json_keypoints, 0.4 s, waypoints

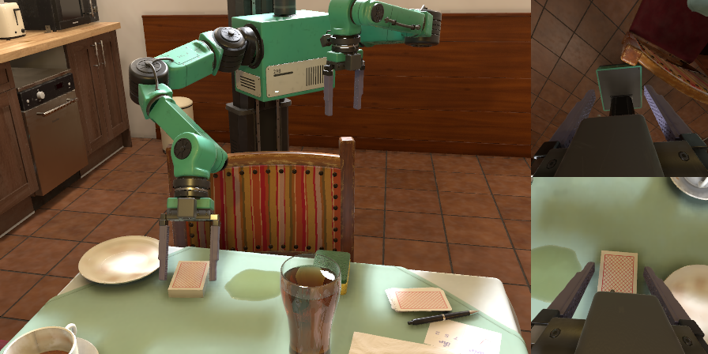R 527 -544 25, 46 -34 -82, -59 -81 0, 80. L 330 -20 202, 0 0 -100, 0 -100 0, 80. Camera 1276 -830 557, -78 48 -40, 53 85 -3
{"right": {"points": [471.4, -503.9, 124.0, 556.1, -503.9, 25.3, 497.3, -584.7, 25.4]}, "left": {"points": [330.7, -20.4, 321.8, 330.5, -70.2, 201.7, 330.4, 29.8, 201.9]}}

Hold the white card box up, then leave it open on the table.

{"right": {"points": [473.1, -504.6, 115.7, 557.8, -504.3, 17.1, 499.0, -585.2, 17.1]}, "left": {"points": [330.2, -20.2, 321.9, 330.1, -70.1, 201.9, 330.1, 29.9, 202.0]}}
